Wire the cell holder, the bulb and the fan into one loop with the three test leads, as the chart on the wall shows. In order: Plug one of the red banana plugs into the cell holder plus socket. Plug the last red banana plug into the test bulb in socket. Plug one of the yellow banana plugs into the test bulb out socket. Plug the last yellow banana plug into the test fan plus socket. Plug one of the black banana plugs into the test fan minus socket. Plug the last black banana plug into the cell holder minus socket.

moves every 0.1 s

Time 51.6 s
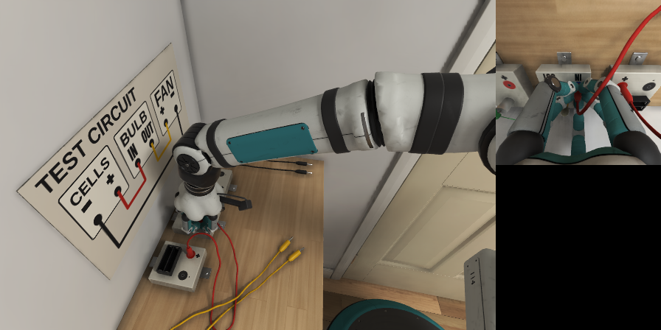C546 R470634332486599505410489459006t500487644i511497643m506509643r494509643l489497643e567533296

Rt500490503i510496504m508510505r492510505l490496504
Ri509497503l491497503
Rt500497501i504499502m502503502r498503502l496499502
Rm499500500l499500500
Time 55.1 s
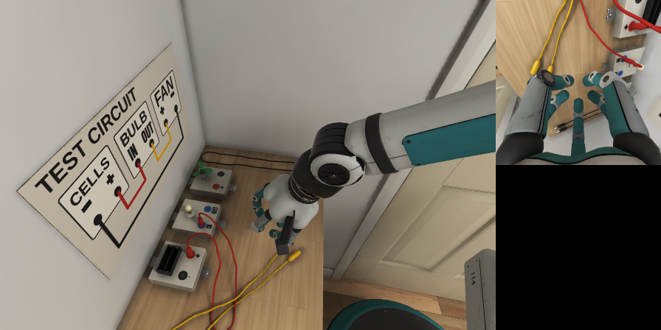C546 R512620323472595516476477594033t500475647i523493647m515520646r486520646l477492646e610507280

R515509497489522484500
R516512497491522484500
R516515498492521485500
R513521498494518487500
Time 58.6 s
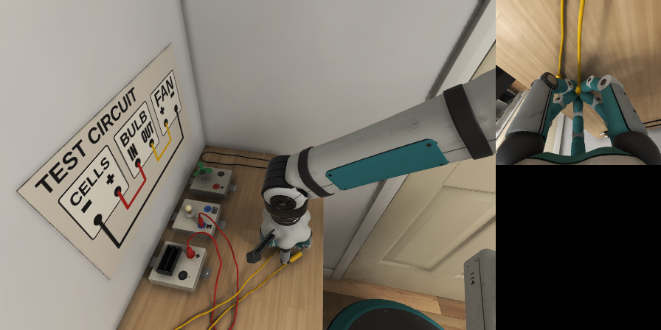C546 R521638321510599511511488599014t500483644i516497644m506509641r489514644l490497640e591514286

R499482518501480508500t500504498i490498495m499498499r505495497l501500500
R498489521502476510500r505495496
R498494521504475511500t500505498i489498495m499497499r506494496
R498497519506475511500t500505498i489498495m500498499r505495496
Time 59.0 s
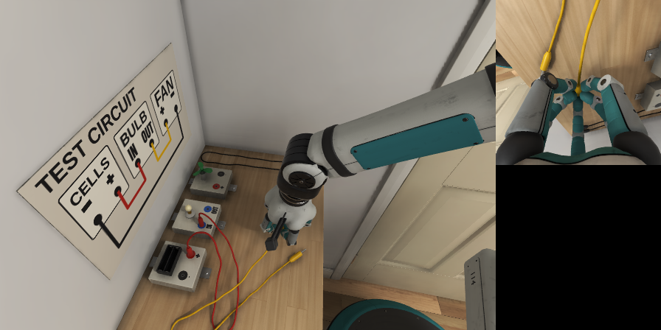C546 R519633330492599515480484597014t500483644i516497644m506508641r489514644l490497641e599511286

R497498517507475510500t500506497m499498499r506494496l502500499
R494497515508475509500t500505497i489498495m500499499r505495496l501500499
R492498514509475507500i489497495
R490497512509475505500t500507496i487498493m499497498r506494495l503501498
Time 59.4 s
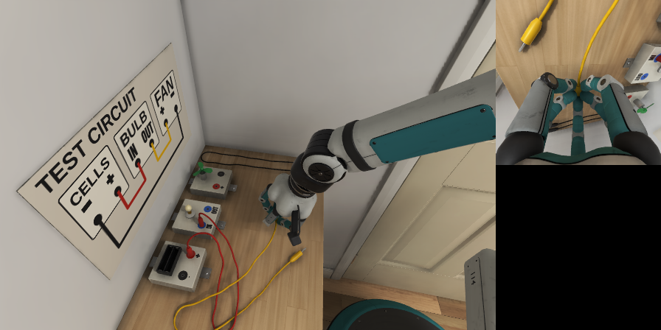C546 R515632336473594519450470581014t500482644i516496644m506508641r489514644l490496640e602509286

R488497510509475503500t500508495i485499492m497496497r507492494l505501497
R486496507510474501500t500510495i483499491m496495497r509491493l506502497
R485496505510474499500
R485496503510474499500
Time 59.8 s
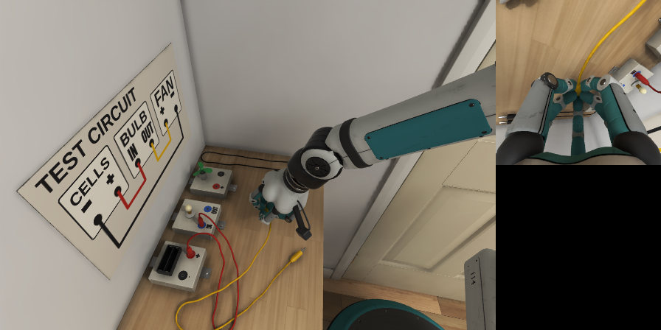C546 R509631340464591520425459552013t500483644i516496644m506508641r489514644l491496641e601510288

R484496503510474500500i483498491m497495496r509490492l506501496
R484496502510474499500
R484496501509474499500
R482496501508474499500
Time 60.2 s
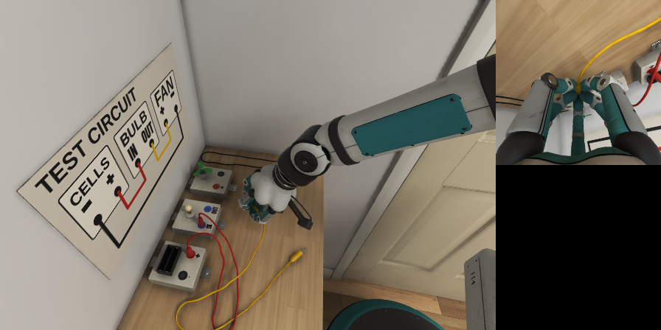C546 R501629340458589517411456514013t500483645i516496644m506507640r490514644l491496640e598511289

R481496501508474499500t501508495i485497492m499498499r506493494l503501498
R479498501509474498500t501509495i483497491m498496498r508491493l505501498
R478499502509474499500t501510494i482497490m497496497r508490492l505501497
R476503503508477500500t501510494
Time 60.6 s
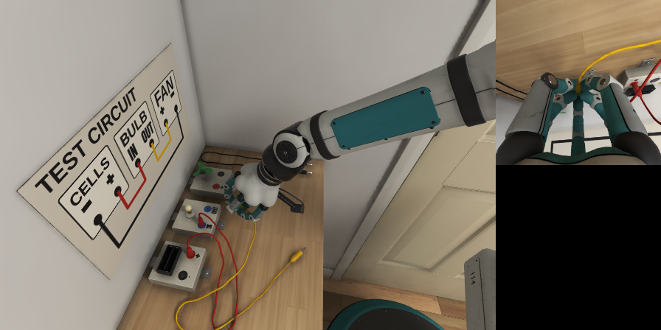C546 R492629340455588512413459474013t500483644i516496644m506507640r490514644l491496640e593514292

R477506504507482500500t501508495i485496492m499499499r506493494l503501498
R480508504504490500500t501507496i487496494m501500501r505495496l501500500
R485506504m501501501l500500501
R493503502
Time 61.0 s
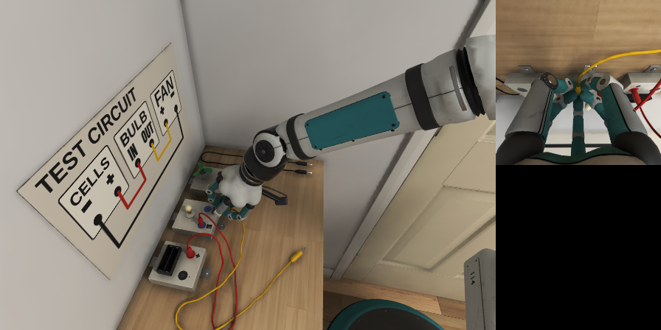C546 R483632342453588509419461457014t500482644i516496644m507508641r490514644l491496640e586519296

Rr504495496l500499500
Rt501507497i488496494m498499499
hold
R501500501t501504498i490496496m499500500r503497498l499499501
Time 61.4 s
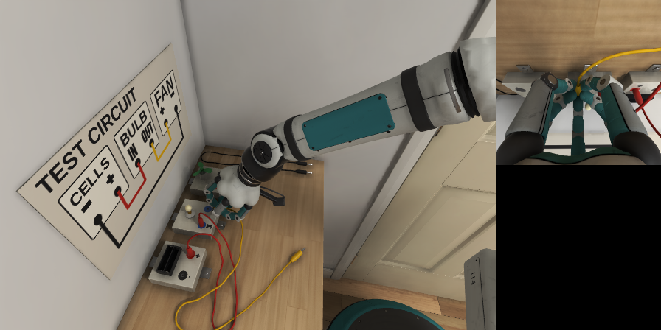C546 R482632342453588510419461457014t500482645i516495644m506508641r489514644l490496641e585519296

R501504501t501502498i493496497m502503502r502499499l497498502
R501507500t501501499i496496499m503505503r501501500l495498503
R501508500t501501499i497496499r500502500l495500502
R501507500t501501500i498497500m503504502r499502501l495500502
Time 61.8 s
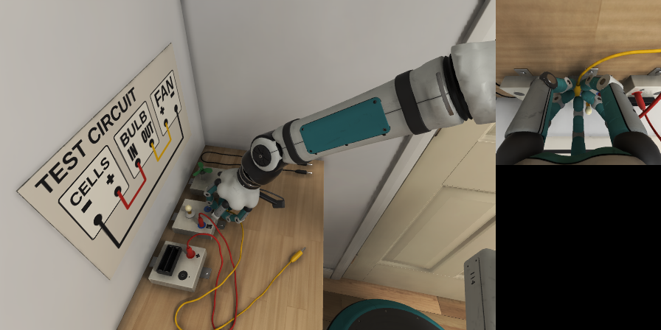C546 R482635342453588509419461457018t500481645i516495645m508511643r490515644l487494643e584520296

R502507500501499502500t501500500i500498500m503503502l496500502
R502508500501499504500r497502502
R502510500501500506500t500501500i499501500m501501501r499500501
R503512500501500505500
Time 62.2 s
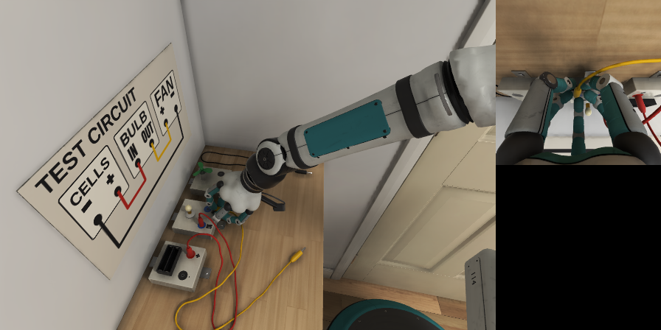C546 R482636342447584511421457456021t500481645i516493645m510514645r489516644l483495644e584520297

Rr500499501
R501511500i499501499m500499500l501499500
Rl500499500
hold
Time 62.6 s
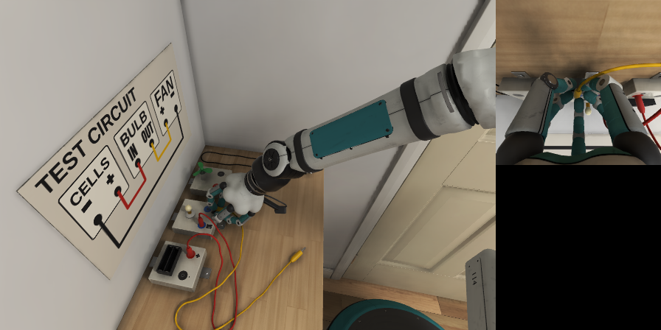C546 R482637342445583511423455455021t500481645i515495644m509514644r489518644l484496644e585520297

R500500501500500500500m501500500
hold
hold
hold
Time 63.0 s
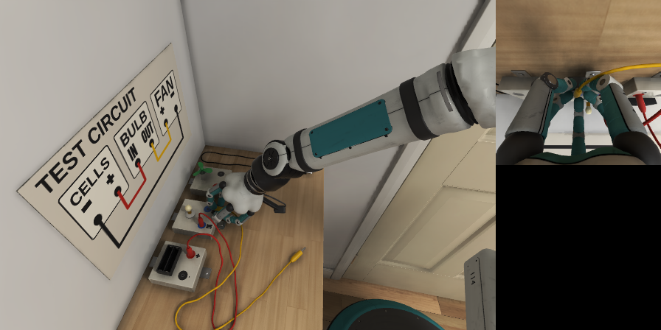C546 R482636342444582512423454455021t500481645i515495644m510513644r489517645l484495644e585519297

hold
hold
hold
R502505499499500499500t500502499i498500499m499499499r501497499l502501499
R502508499i497501499m498498499r502496499l503501499
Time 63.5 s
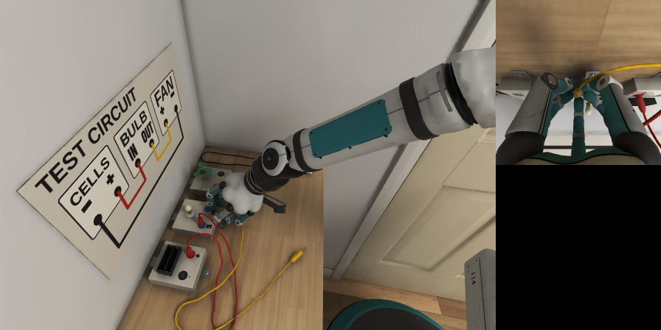C546 R482637342445582511423454455020t500482645i515495644m510513643r489517644l484495643e585519297

R502506499499500498500t500502499
R501503499r502496499
R501500499499500498500
R502498499499500497500
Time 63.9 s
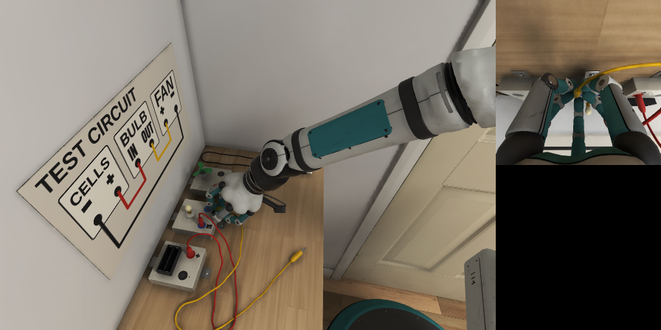C546 R482636342446583511422455456018t500483644i514496644m508511643r489517645l485495644e585519297

R502495499498500493500
R503493499497500488500
R507493499497500486500t500502500i496501498m499499500r503495498l503501499
R511493499497500486500t500503499i495501497m498497499l504502498
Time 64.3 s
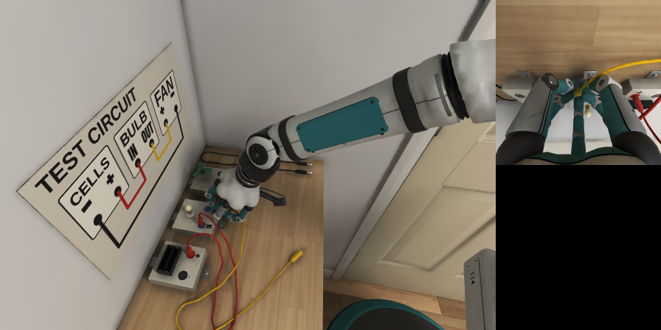C546 R484634341461592508416467457015t500484644i514496644m508511643r490515644l486495643e584520296

R514494498496500484500t500503499i494502497m497496498r504494497l505502498
R514496497496500482500t500504498i493502496m497496497r504493496l506503497
R510500498496500481500t500505498i492502496m497495497r505492495l507503496
R505503499496500483500i491502496m496495497r505491495l508504496
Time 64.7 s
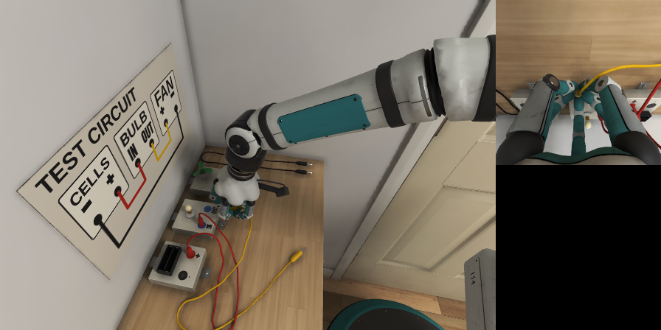C546 R489634340486599503410488458011t500486644i512496643m506509642r491514644l488495643e580523297

R498504501497500489500t500505497i490503495m496494496l509504495
R493502502499500497500t500506497i489503494m495493496r506489494l510504495
R491499502501500506500t500507496i488504493m494492495r507488492l511505493
R490497502503500513500t500504498i493502496m497495497r504492495l507503496
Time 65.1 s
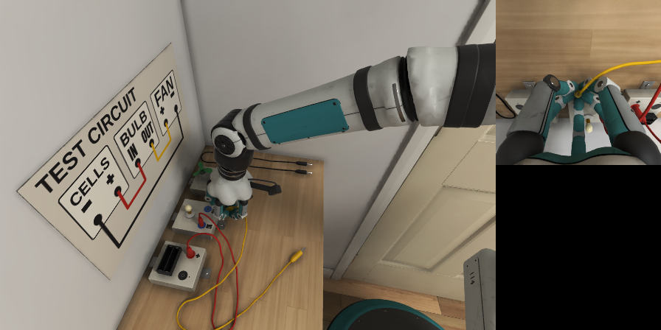C546 R486635341486599502410488459010t500487643i511497643m506509642r492513644l488495643e575526299

R488495503503500513500t500505498i492502496r505491495l508504496
R487494504503500511500t500504498m497495497r504494496l507503496
R487497504502500508500l507504496
R489498503501500506500r503496497
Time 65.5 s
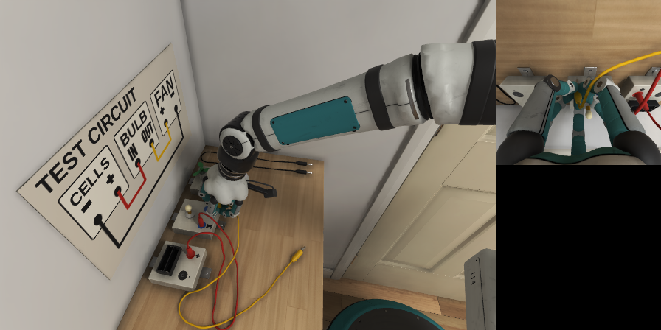C546 R480633342472596506412477458008t500487643i510497643m507509643r493510643l488495643e578525298

R494498502t500506498i491503495m495493496r504493496l509504495
Rt500507497i489503494m494491494r505492495l511505494
R501495501t500509495i487504492m492490492r506490493l513505492
R503492500r507490493
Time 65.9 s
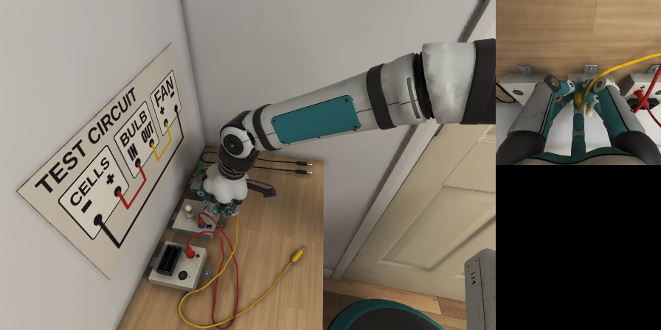C546 R480632342471596506412476458007t500487644i510497643m506508643r493510643l489495644e578524298

R503486499t500509495m492490492
R502481500500500499500i487504492
R497481501499500497500
R491485502499500496500t500507496i490503494m494492494r505492494l511504493
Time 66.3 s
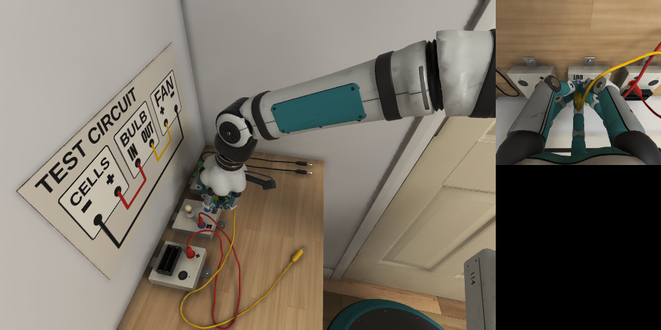C546 R479626342474596505412478458007t500487644i510497643m506509643r494510643l488496644e579523297

R487492503499500495500t500505498i492502496m496494496r503495496l508503495
R486496504498500493500
R487500504498500491500
R489502503498500491500t500506497r504494497l509504495
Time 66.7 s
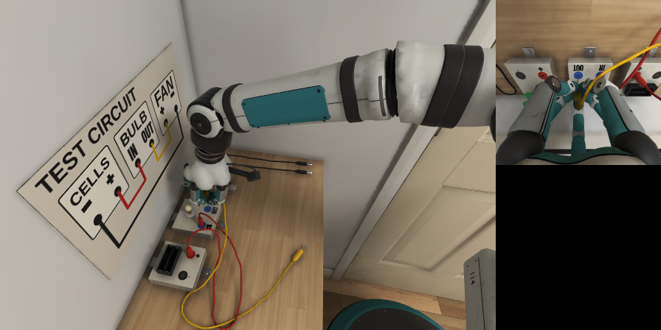C546 R473625344485599503410487459007t500487645i510497644m506509643r493510643l488495644e572530300

R494502501499500494500
hold
hold
hold
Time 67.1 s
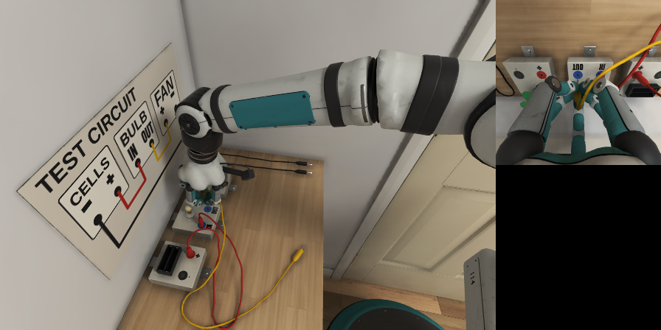C546 R472625344488599503409491459007t500487645i510497644m506509643r493510643l488496644e568534301

R504503500499500503500
R506506500499500505500
R505505500500500504500
R503504500
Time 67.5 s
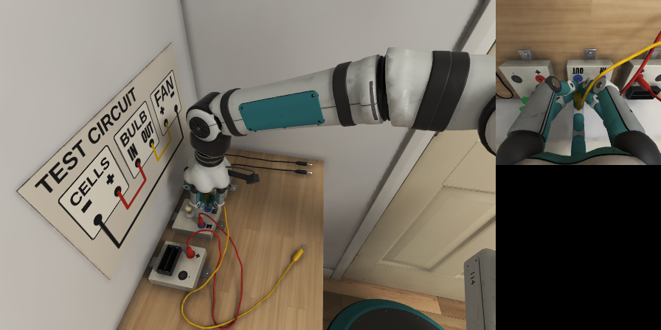C546 R473628344484599502410486459007t500487645i510497644m506509643r493510643l488496644e570532301

R500503500
R499503501
R498503501
R498503501
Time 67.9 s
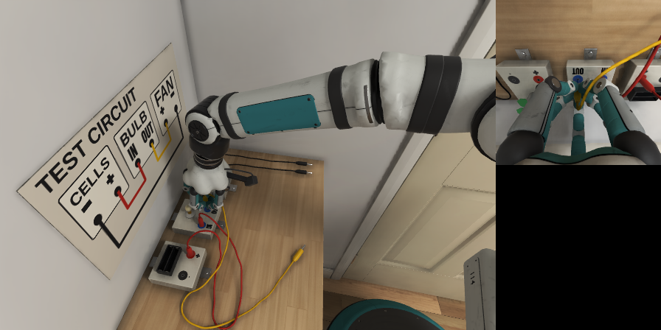C546 R472629344484599502410486459007t500487645i510497644m506509643r493510643l488496644e569533301

R500503500
R503504500
R503504500
R502503500t500507496i490503494m494492495r505493495l510504494
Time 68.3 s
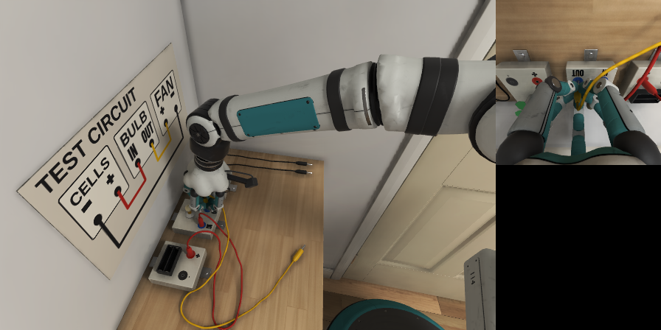C546 R473631344484599502410486459007t500487645i510497644m506509643r493510643l488496644e569533301

Rt500508496i488503493m493491494r506491494l512504493
Rt500509494i487504491m492489492r507490492l514505491
Rt500510494i486504491r507489492l515505490
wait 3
R501504501t500517489i477507483m487481483r513481484l524508482
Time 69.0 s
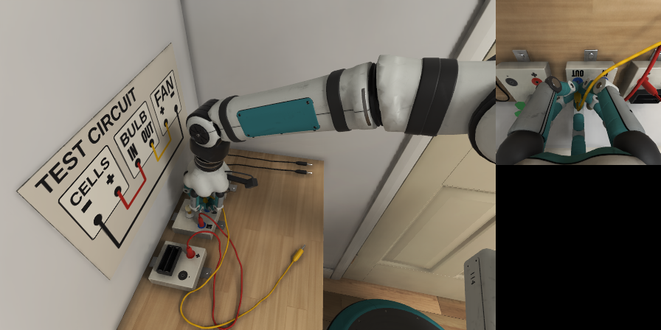C546 R473631344484599502410486459006t500488644i510498643m506509643r494510643l488496644e569533301

R501507501t500523484i470509474m482475475r517475476l531511474
R502509501t500523483i470509473m482474474r518475475l531511473
R501508500i470509473
R501510500r517475475
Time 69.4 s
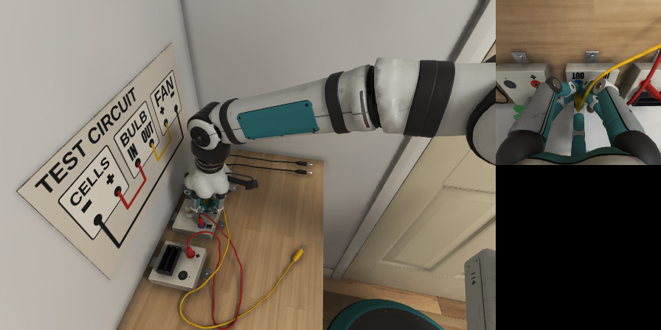C546 R473633344483599502410486459005t500489644i509498643m505508643r494510643l489496644e568534301

R501512501l531510473
R501512501
R501512501
hold
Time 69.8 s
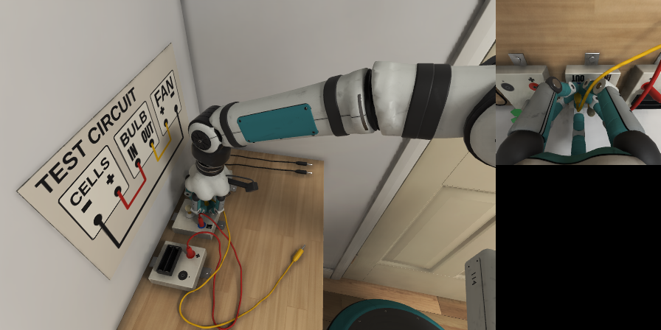C546 R473634344483599502410486459005t500489644i509498643m505508643r494510643l489496644e568534302

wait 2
R500503501
R501498501
R501498501
R501498501
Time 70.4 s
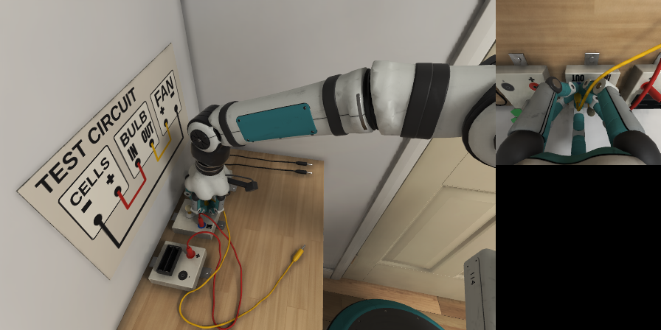C546 R473634344484599502410486459005t500489644i509498643m505508643r494509643l489496644e568534301

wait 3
R500499501t500520485i472508477m484477477r516477478l528510476
R500500501t500510494i485504490m491487490r508487491l516506489
Rt500498501i502498501m501501501r499500501l500501500
Rt500493503i508496504m505506504r495505504l494498503
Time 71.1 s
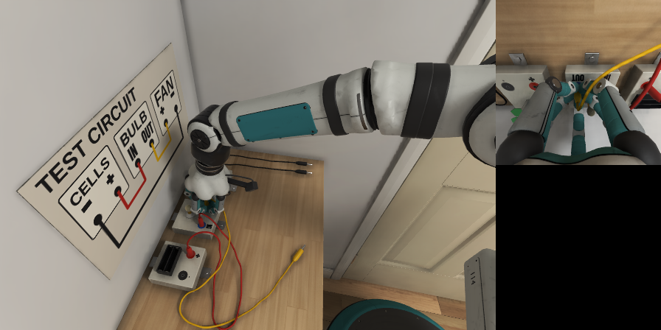C546 R473634344484599502410486459007t500488645i510498644m506508643r494510643l488496644e568534301

Rt500493503i509496504m505507504r495506504l493498503
Rt500494502i508497503m505507503r495506504l493499503
Rt500498501i503499501m502503501r498502501l497500501
R502499500
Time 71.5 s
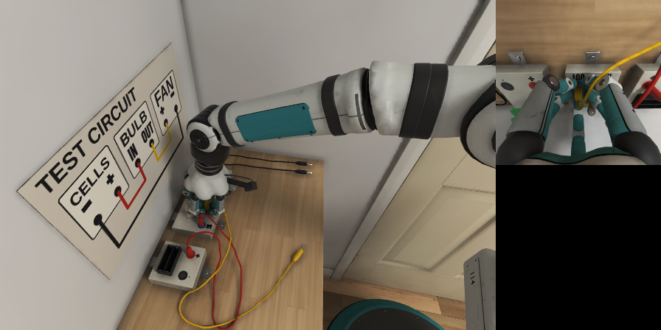C546 R472634344484599502410486459021t500482647i518494647m511516647r489515647l482494647e568534302

R502499500t500497500i501500499r500500499l500500499
R502496500t500496500i502499499m500501499r499501499
R502491500i501500500m500500499
R503484500501500501500t500496500i504499500m502503499r498503500l496498500
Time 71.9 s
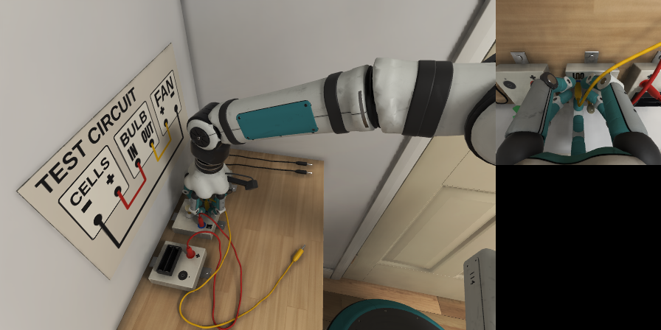C546 R473632344484599502410486459024t500479647i519494646m511516646r488516646l482495646e569533301

R503479500501500502500t500499500i502499500m502502500l497499500
R504475499501500503500t500497500i505498500m503504500r497504500l495498500
R504473500501500503500i505498501m502503501
R503471500r498502500
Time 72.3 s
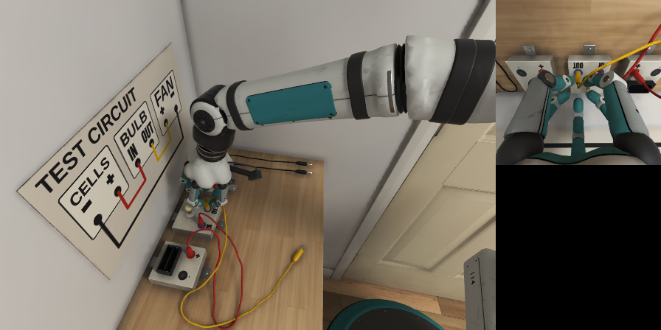C546 R474621344480598504411483459032t500476647i524493647m514519646r486520646l477493646e573528299

R505471499500501501500i501499500
R515474492501507504500
R527480486501514508500i499500500
R532488483501519512500
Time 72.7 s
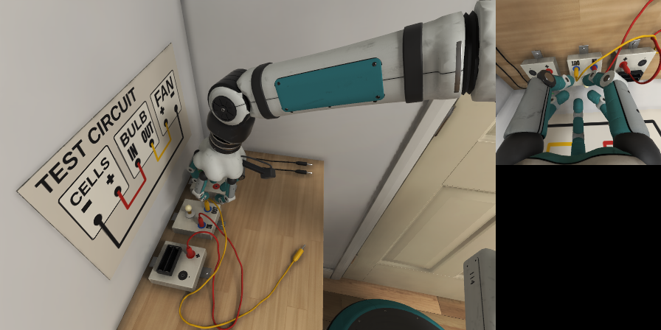C546 R481612340473596508407476471033t500475647i524492647m514520647r485520646l476492646e583520294

R530496485500522514500
R527501486499523515500
R525502488498523516500
R524502488496523516500
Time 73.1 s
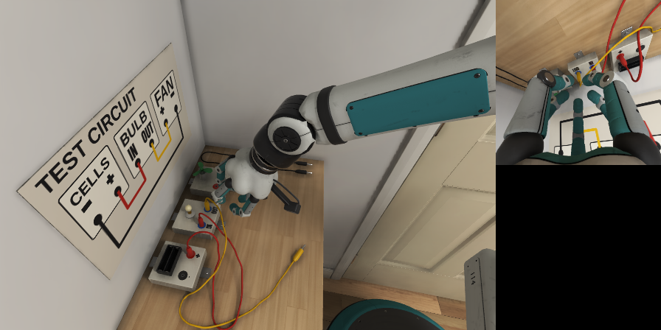C546 R492612334456588519411454504033t500475647i524492647m514520647r485520646l476492646e599510286

R523502488494523515500
R522503488491523513500
R522504488489523511500
R522504489487524508500
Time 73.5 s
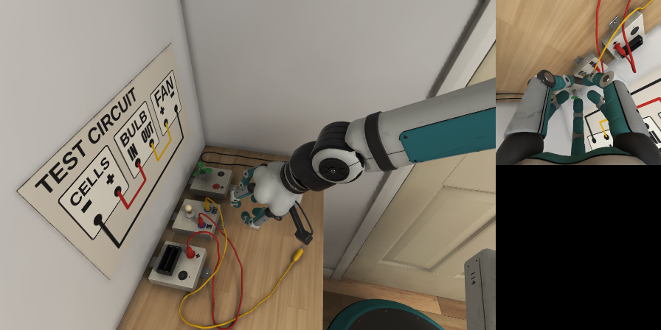C546 R501614329448582524428443539033t500475647i524492647m514520647r485520646l476492646e610507280

R522504489485524506500
R522504489484523504500
R521505490484523502500
R520506490484523498500
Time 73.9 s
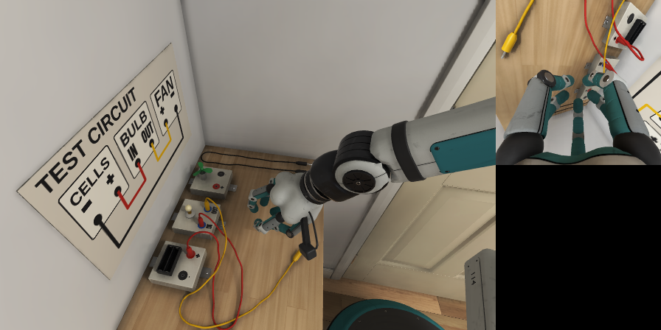C546 R510616325452585522451453573033t500475647i524492647m514520647r485520646l476492646e616506278

R519506490485523494500
R517505491486522489500
R517506491486521486500
R517507491487521485500
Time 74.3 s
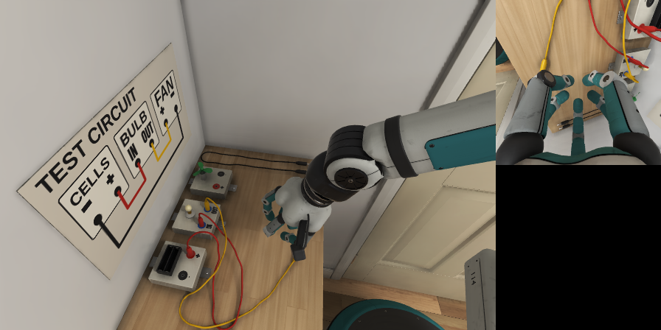C546 R518619321473595516472477593033t500475647i524492647m514520647r485520646l476492646e615506278

R517508491489522485500
R518511491491522484500
R519515490492521484500
R516523492495517488500
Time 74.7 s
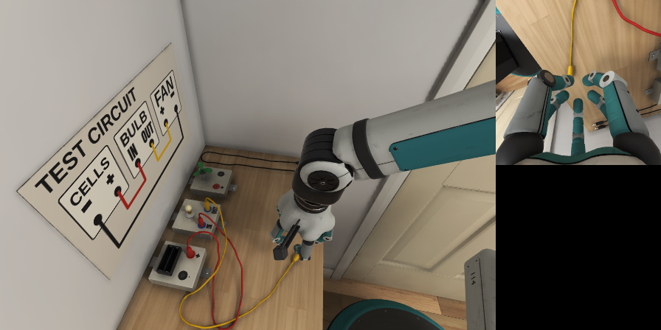C546 R526625316500600508500492600033t500475647i524492647m514520647r485520646l476492646e607507280

R512528494497512492500
R507526497498506496500
R503519499
R502510500
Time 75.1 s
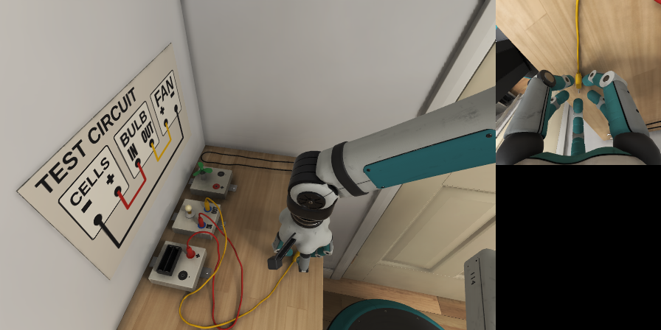C546 R528635315506600506507493600033t500475647i524492647m514520647r485520646l476492646e600510283

hold
hold
hold
R501507500500499500500
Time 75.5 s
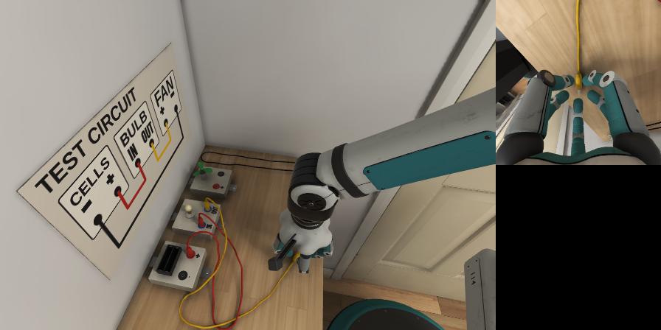C546 R528636315505600506507493600033t500475647i524492647m514520647r485520646l476492646e600510283

R501514500
R501514500500499500500
R501510500
R502507500
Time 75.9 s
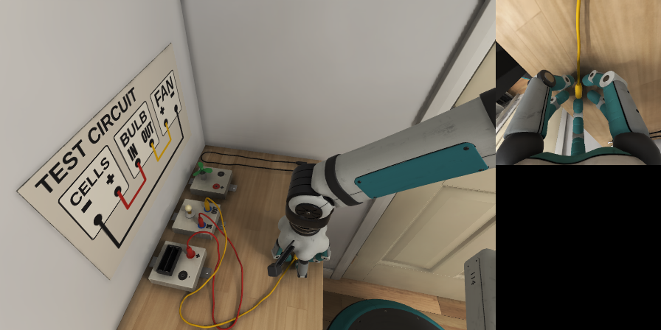C546 R528641315506600506506493600033t500475647i524492647m514520647r485520646l476492646e596511284

R502505500
Rt500502500i498501500m499499500r501499501l502501500
Rt500503499i495502498m497496498r501498500l504501499
Rt500507497i491503495m494492495r504495497l508503496
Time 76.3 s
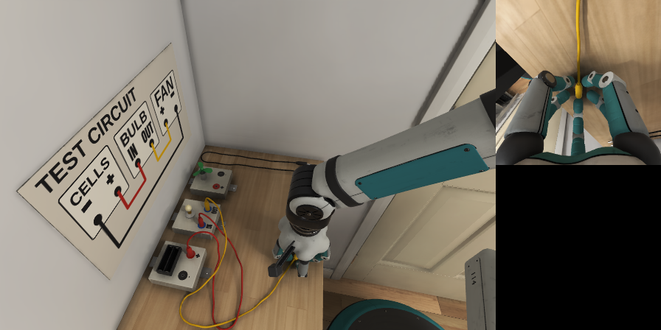C546 R528641315506600507506493600029t500477646i521493646m513518646r486519645l479493646e596511284

Rt500508497i489504495m493490495r506492497l510503496
R501505499501500499500t500505498i494502497m496494497r505494498l506502497
R501504500504500497500t500504498i494502498m498496498l504501498
R502504501504500496500i494500497r502497500
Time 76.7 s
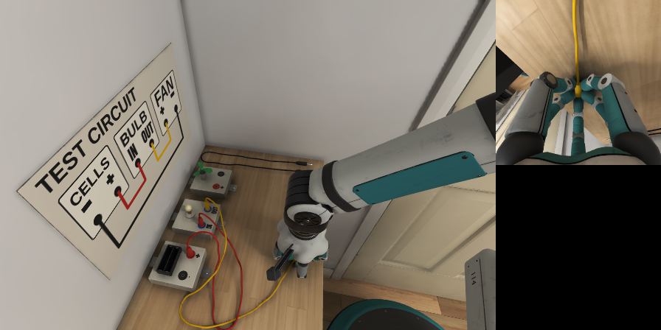C546 R528642315508599511505489599017t500481644i517496644m508510642r489516643l486496642e595512284

R502504501502500498500l501500500
hold
Ri495499498
hold
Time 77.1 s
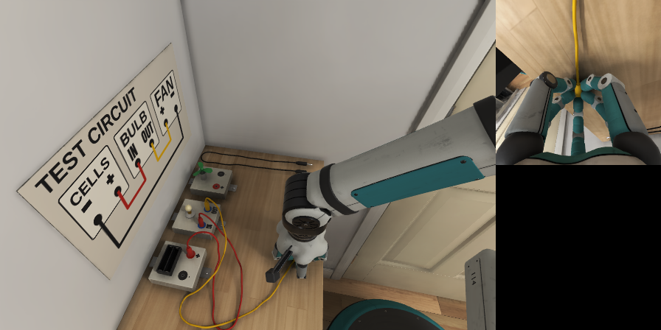C546 R528642315509599512505487599017t500481644i517495644m508510641r489515643l487496642e594512284

hold
R502502501t500507497i489501495m496496498r505493497l505502497
R502499501t500510495i485502492m494493495r508490494l509503494
R502489502m494493495
R502480506500499501500t500511495i485502492m495493495r508490494l507502496
